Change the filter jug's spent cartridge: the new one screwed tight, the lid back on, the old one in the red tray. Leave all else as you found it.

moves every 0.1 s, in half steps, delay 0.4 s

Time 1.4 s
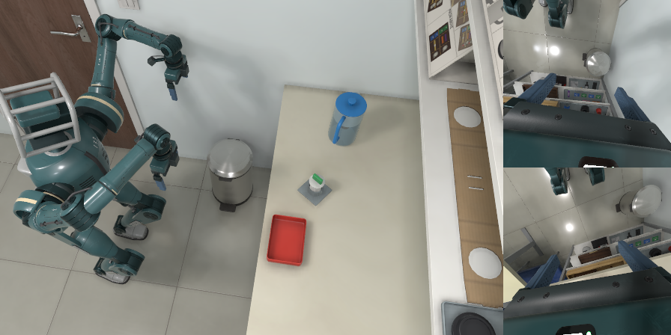C559 R428817434500600499526501597110e378775380 L427824536501600500526500597110e363784574

hold
R500496500 L500496500
R500484500e500484500 L500484500e500484500
R500468500e500466500 L500468500e500468500
R500456500e500456500 L500456500e500456500
R500448500e498454502 L500448500e500452498
R500448500e498456502 L500448500e500454498
R498456500e500458502 L500456500e500458500
R500462500e500460500 L500462500e500460500
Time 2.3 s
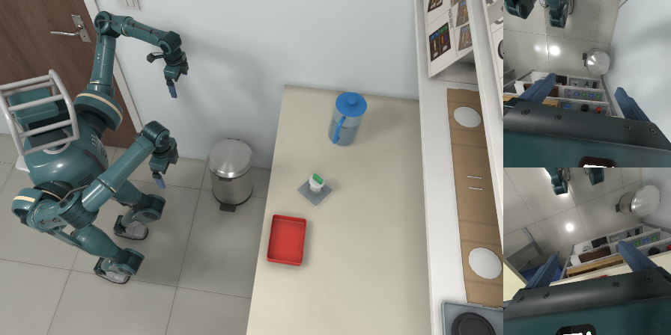C559 R428812434500600499526500597110e378772380 L427819536501600500526500597110e363780574

R500460500e500460500 L500460500e500460500
R500460500e500460500 L500462500e500460500
R500460500e502460500 L500460500e500460500
R500460500e502460500 L500460500e500460500
R500466500e502460498 L500464500e500462502
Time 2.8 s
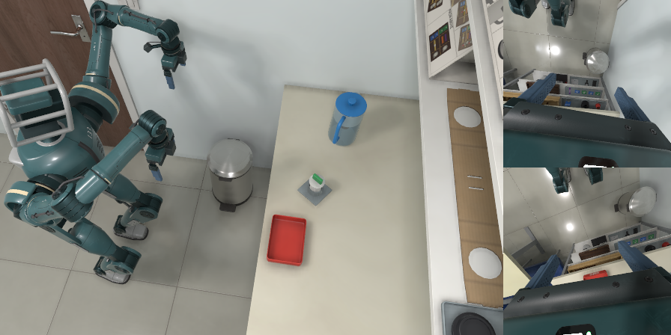C559 R428800434500600499526501597110e378760380 L427806536501600500526500597110e363768573

R500478500e501466496 L500478500e501470504
hold
hold
hold
hold
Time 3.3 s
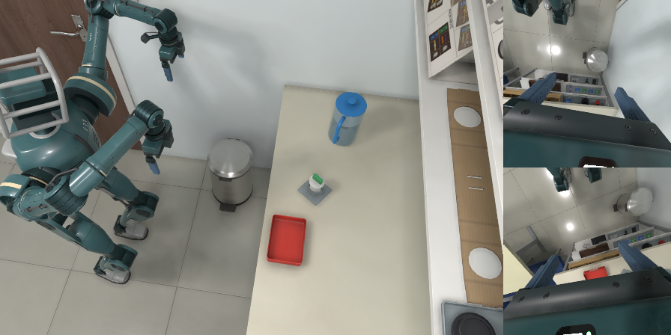C559 R428790434500600499526500597110e378749380 L427797536501600500526500597110e363757573

hold
B501500500
B507500502
B515501505
B525502507
B534502509
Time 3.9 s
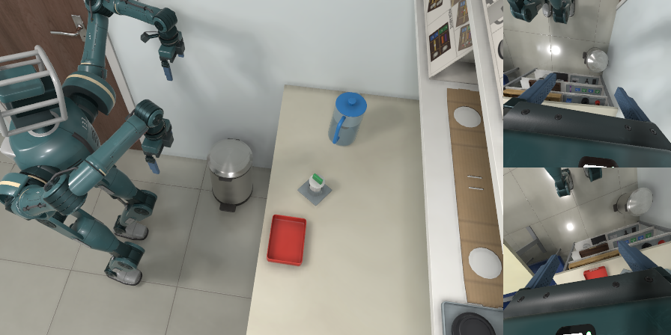C559 R428789434500600499526500597110e378747379 L427796536501600500526500597110e363756574

B542503512
B549503514
B555504516
B560504517
B565505519
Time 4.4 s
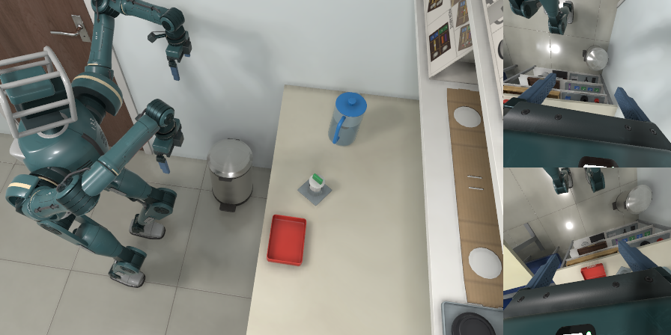C559 R438789435500600499524501597110e389747379 L435796536501600500524500597110e371756573

B568505520
B569505520
B569505520
B569505520
B568505520
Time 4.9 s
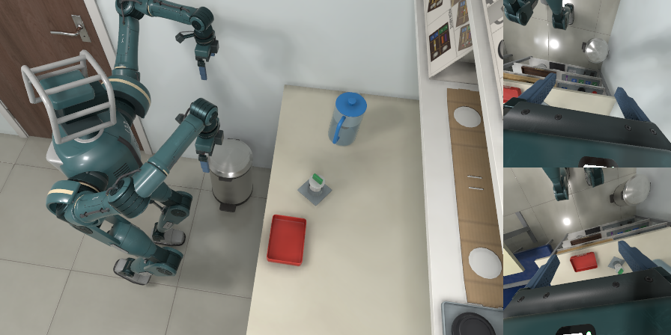C559 R469789436500600499518500598110e424747377 L460796537501600500518500598110e393756570

B565505519
B561504517
B555504516
B549503514
B542503512
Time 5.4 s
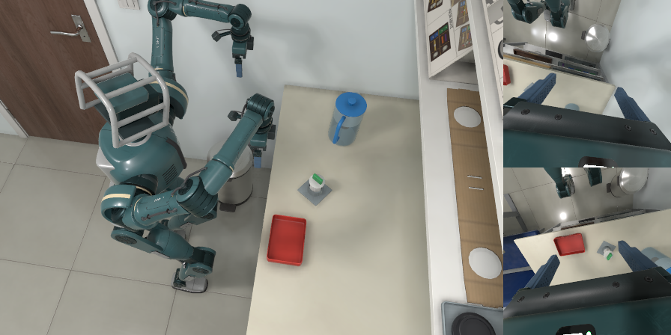C559 R507789440500600499510501599110e466747378 L491796541501600500510500599110e422756568

B534502510
B526502508
B517501505
hold
hold
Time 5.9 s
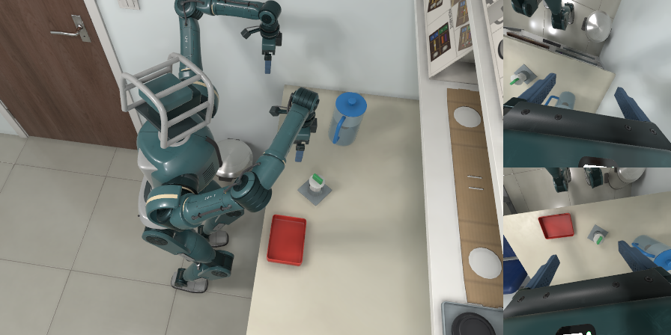C559 R536789446500600499505501600110e499747382 L514796545500600500505500600110e444756568

hold
hold
hold
hold
hold
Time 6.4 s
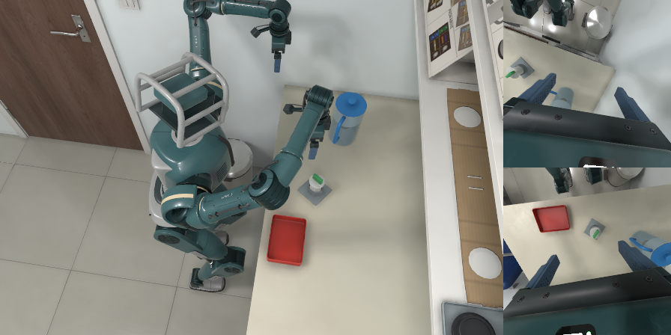C559 R544789448500600499503501600110e508747383 L520796547500600500503500600110e449756569

R504520511502516510460 L510518500496498478460
R509540523502534520460 L524536499491494457460
R513554534503544528460 L538546497487496445460e446584535
R514558538508548529460 L547546493486500442466e438564516
R516562538512552530460 L562548484487508445500e462562516
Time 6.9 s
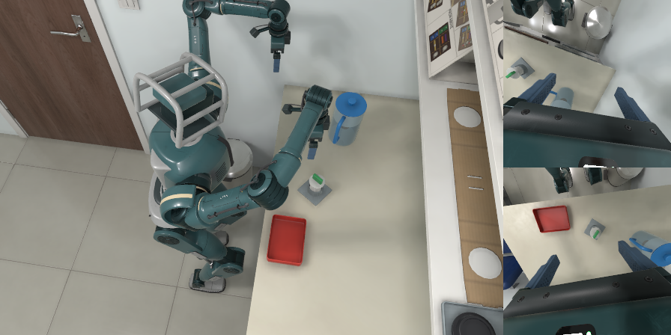C559 R544789448500600499503501600110e508747383 L520796547501600500503500600110e449756569

R516562540514554528467 L573546477489514455500
R518556539515548524500 L575538475495522476500
R517546533514540520500 L567526477502526498500
R514538528514536518500 L562518475504526509500
R511534524513530514500 L551512482504522511500
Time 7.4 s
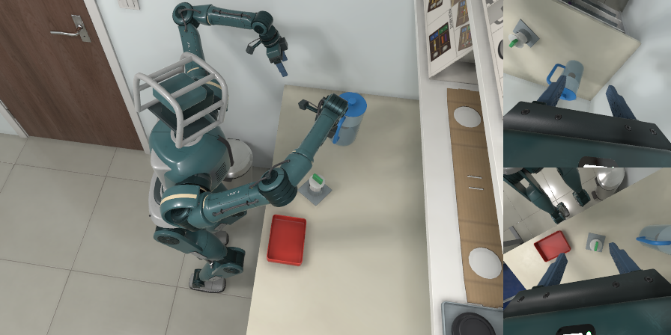C559 R546801455481598507537500593079e515757389 L529806546541591492503508600075e437774576

R510528520512524508500 L540510488504518509500e626634489
R510522518509520506500 L534506487506516509500e605588475
R507520517510520508500e505512493 L534504485508516511500
R509522516510520508500 L536506485508516511500
R515532524514528509500 L547510482509524513500e586514460
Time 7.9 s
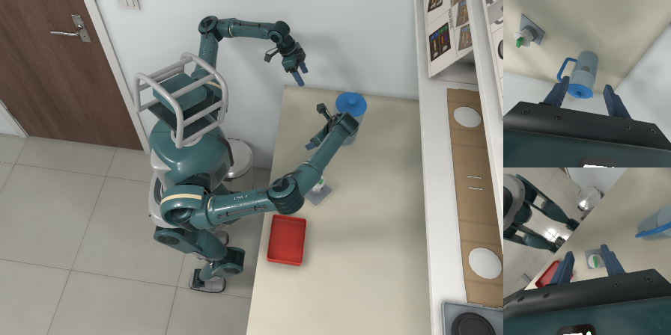C559 R550814464469590530570501571050e521767388 L547814539547586480525509596064e462798582

R521546535523542512500 L570512474514534520500e602490449
R527558542529552513500 L588516468521542522500e612464437
R531562543531554510500 L593516467525544522500e608446428
R531558545532554508500 L592514470526544519500e598436419
R531558545533554504500e505530483 L591514474526542517500e586430410
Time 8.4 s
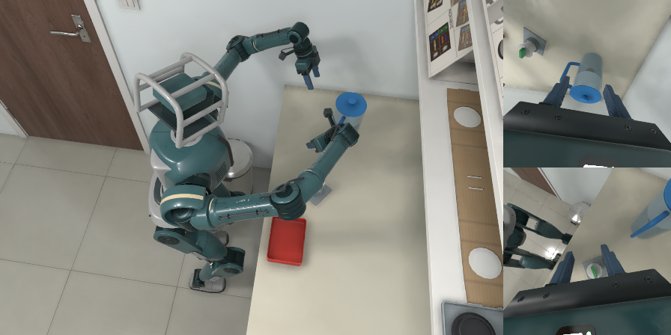C559 R553822470470583547585500553050e523772385 L558817536533592478542507591064e487812573

R534558540533556502500e507544484 L581512478525538513500e569440407
R536558538532556498500 L564508485520528508500
R536558540533556493500 L541506492513518504500
R536558540533554489500 L518504498
R531552533528548488500
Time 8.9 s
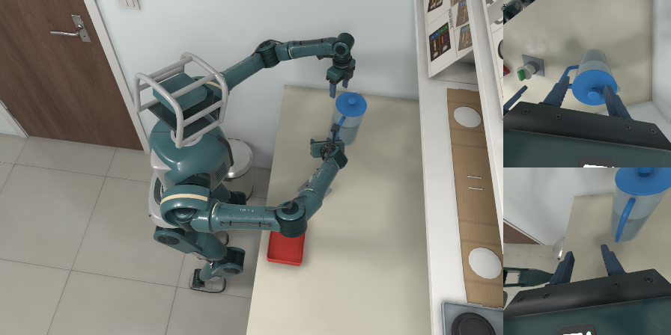C559 R561838482495563577600500506050e525783378 L582821527505599490573503568064e515798553

R525540524520540490500 L502502500
R517526515513526491500 L502502498500500500500
R507512507505512495500
hold
R498500500500500500500
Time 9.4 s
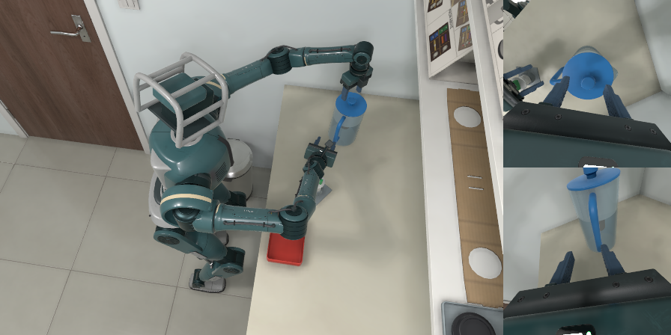C559 R570853492538538584591500459050e527797382 L592822525500600500582500557064e523792540

hold
hold
hold
R519500515 L507524496
R539502531 L515546493
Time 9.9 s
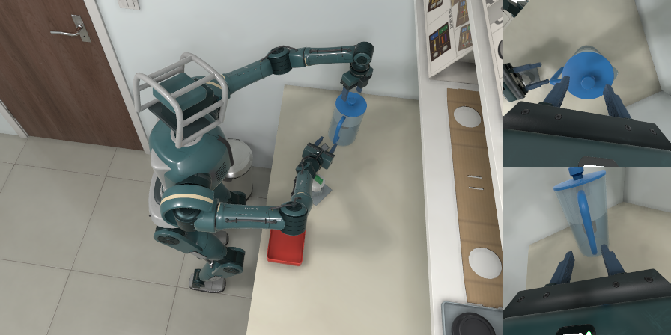C559 R573856494550531581585500448050e528801386 L592822525500600500582500557064e523792540

R543508542 L513550493
R540512545 L504540497500500500460
R529514541500502500500 L500522500500500500460
R521514533 L500508502500500500460
R512508518 L500500500500500498460
L500500500500500498460
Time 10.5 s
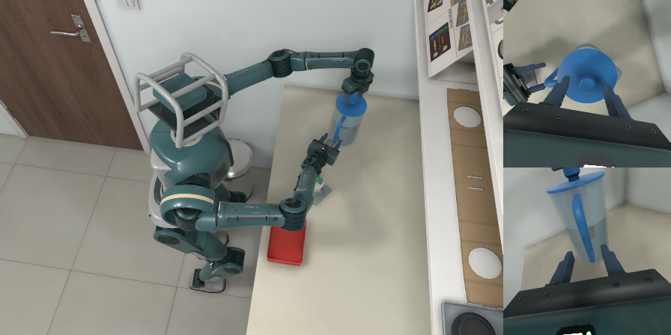C559 R578857498549531581585500448050e528805392 L594828524500600500582500557064e524796539

L500500500500500500463
R500500498500500500460
R502500500500500500460
R500500502500500500460
R500500502500500500460
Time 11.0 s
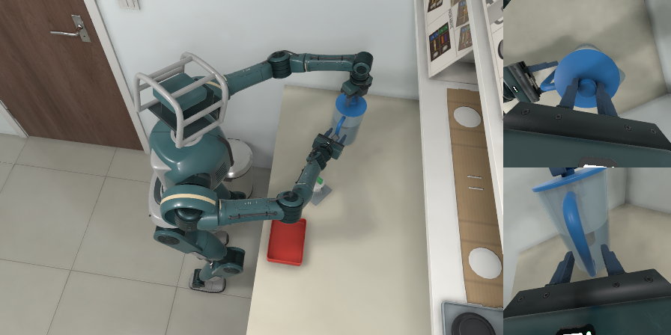C559 R584859506550531581585500447050e526811400 L594832524500600500582500557032e523797540

hold
hold
hold
hold
hold
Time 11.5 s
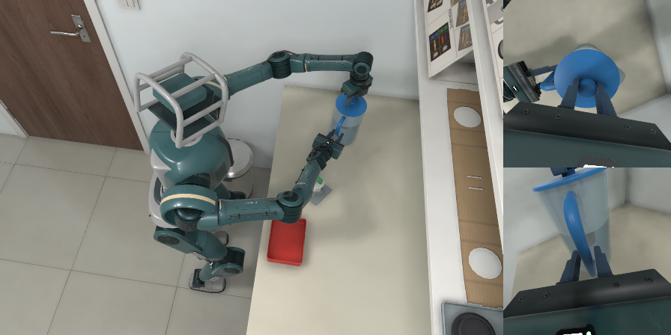C559 R584859507550531581585500447022e526811401 L594832524500600500582500557030e523797539

hold
L498468502500504500500
L494442509500508500500
L479448537500510500500
L461476571500512500500
L448494590500514500500
L445502592500512502500e442502577
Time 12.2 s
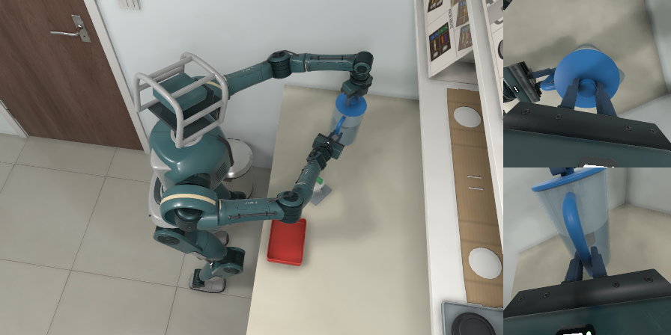C559 R584859506550531581585500447016e526810400 L594830524500600500583500556030e523796539

L445506592500512502500e443494571
L448514588500512502500e439498563
L464546564500514500500e451518549
L480580534500514500500
L491602514500512502500
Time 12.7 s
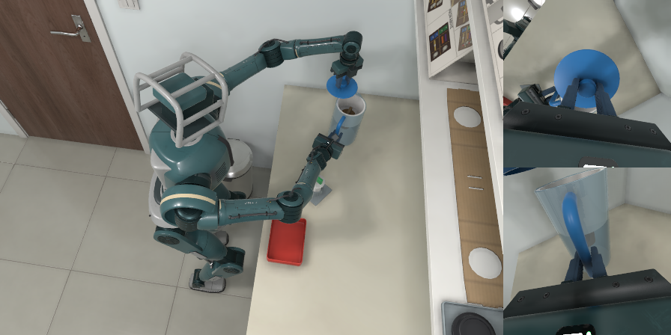C559 R584859506550531581585500448016e526810400 L584823541501600500589499546030e514795553

L497606505500512500500
L500606500500512500500
L500606498498512500500
L500606498498512500500
L500606498500512500500
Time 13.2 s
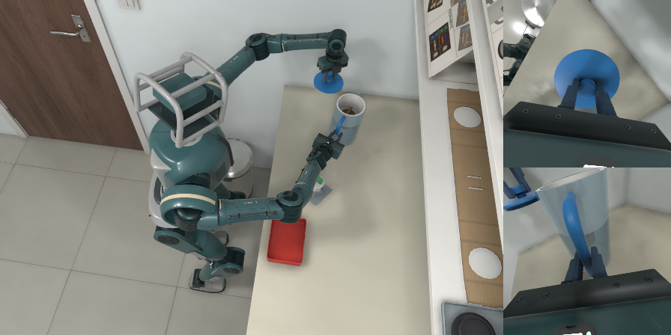C559 R584859506550531581585500447016e526810401 L575839556500600500594500535030e503800565

L500598500500512500500
L500584500500510498500
L500564500500508498500
L500546500
L500524500500502500500
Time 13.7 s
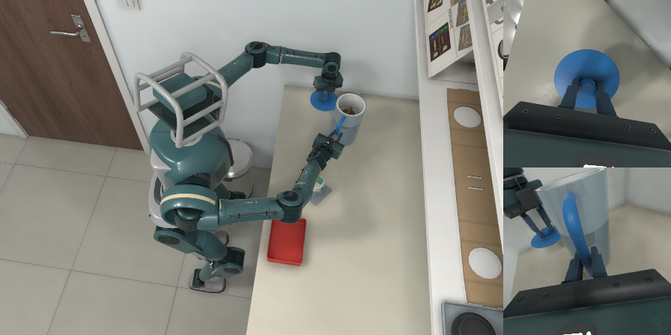C559 R584859506550531581585500447016e526810401 L575865556500600500597501525030e501811565

L500508500
hold
hold
L500506500500500500510
hold
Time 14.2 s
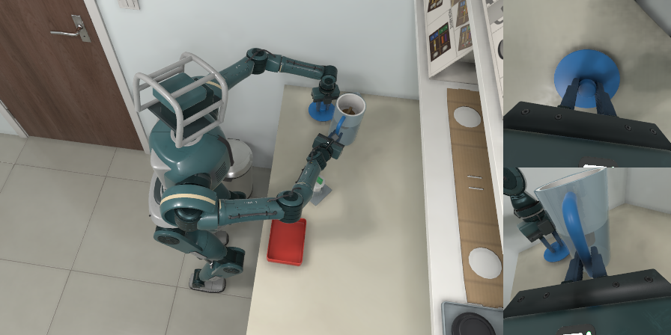C559 R584859506550531581585500448016e526810401 L575883556500600500598500518030e501817563

hold
hold
L500482500500500500516
L500452500
L500424500
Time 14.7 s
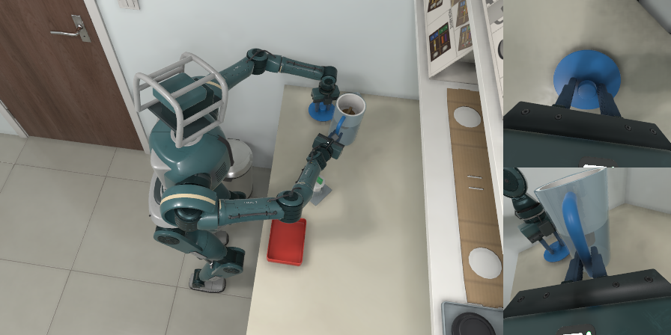C559 R584859506550531581585500448016e526810401 L575884556500600500598500518040e501817563

L500406500
L502398498500502500488
L507396493500506500500
L511400482502512502500e518462490
L518402470502520502500e527456482
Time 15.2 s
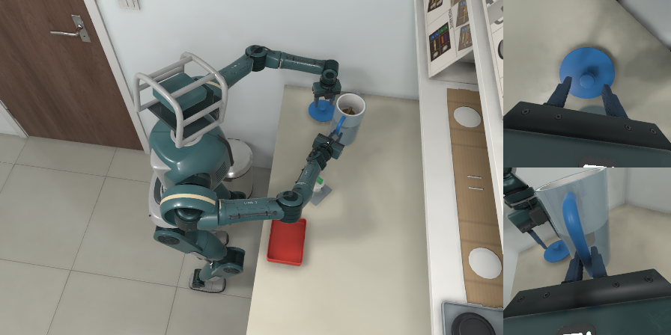C559 R584859506550531581585500448016e526810401 L575874556500600500598500518056e501814565

L523408461500526500500e536460475
L526410456500528500500
L532416447500530500500
L537428440500530500500
L541448431500532500500
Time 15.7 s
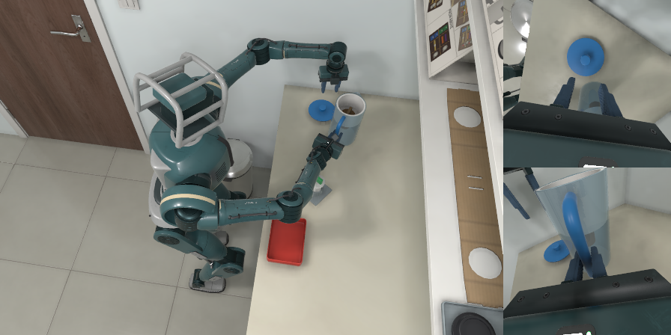C559 R584859506550531581585500447016e526810401 L578845551500600500600500507044e504804563

L545470420500532500500
L544502424502532500500
L535536440502534500500
L522556465500530500500
L509558484500522500500
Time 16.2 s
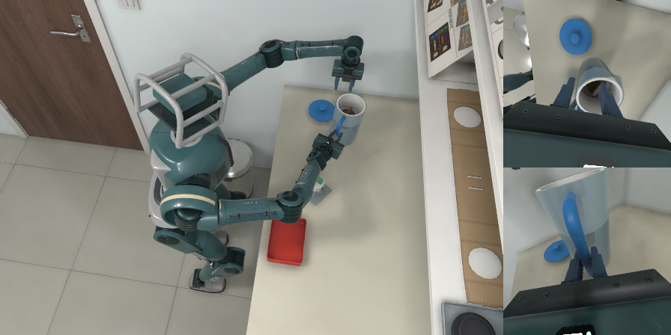C559 R584859506550531581585500447016e526810401 L586827537500600499598500481044e516795551

L503542495500514500500
L502520500
hold
L500500500
hold
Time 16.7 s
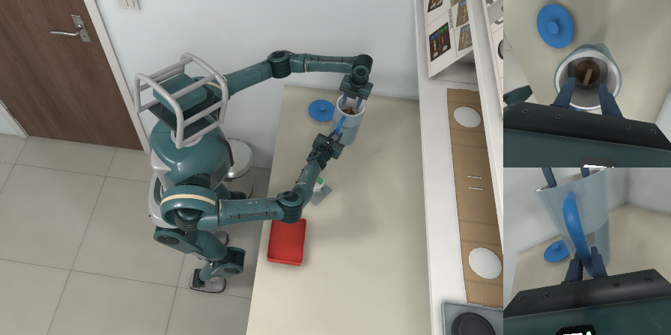C559 R584859506550531581585500448016e526810400 L594836523500600500589501454044e523797540

hold
L500526500500504500500
L502550500500506500500
L500554500500504500500
L500542500500502500460e497514505
L500524500500502500460
L500510500498500500460
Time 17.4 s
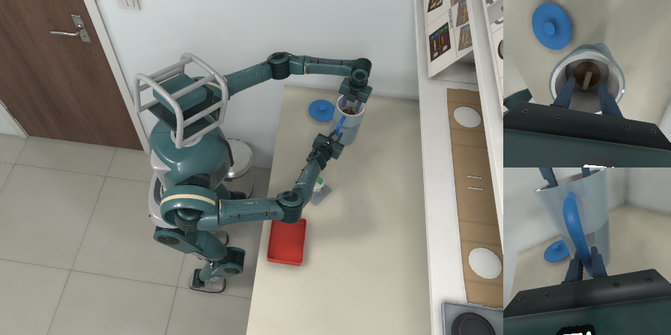C559 R584859506550531581585500447016e526811401 L594841523500600500587500451044e523800541

L500502500500500500467
hold
L500500500500500500500
hold
hold
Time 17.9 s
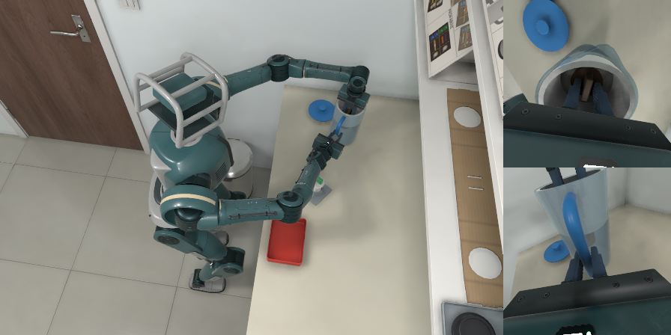C559 R584859506550531581585500447016e526811400 L594849523500600500587500450024e522803541

hold
L500500500500466500500
L500500500500428500500
L502500500500400498500
L502498500500386498500
L502498500500382498500e496498503
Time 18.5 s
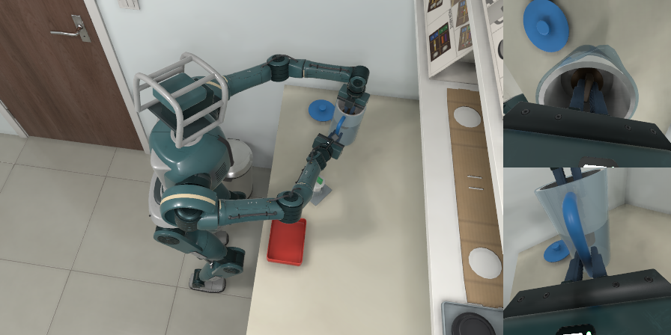C559 R584859506550531581585500448016e526811400 L594849523500600500588500452011e522803541

L502498500500380498500
L502498500500380498500
L502498500500380498500
L502498500500380498500
L502498500500378498500
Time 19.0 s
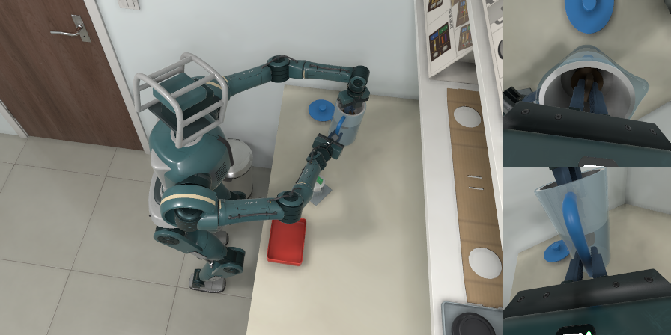C559 R584859506550531581585500447016e526810400 L594849523499600500589500545011e522804541

L500498500499378496500e497502507
L502498500499380496500
L502498500500382498500
L502498500502384498500
L502498500502402498500
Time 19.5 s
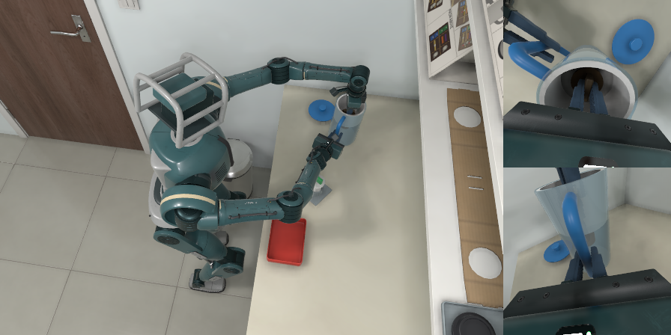C559 R584859506550531581585500447016e526810401 L594849523499600500499500600011e522806540

L502500500502432498540
L500500500502492498500e497496507
L500500500502552498500
L500500502500592500500
L500500502500610500500
